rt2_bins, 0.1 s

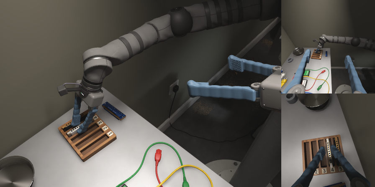R 761 -15 40, 36 27 -89, 60 -80 0, 22. L 404 144 415, 60 -67 -44, -78 -61 -13, 124. Camera 581 521 805, -4 -66 -75, -100 7 -1

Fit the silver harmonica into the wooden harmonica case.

0 127 127 135 129 127 128 188 128 128 128 128 128 128 0
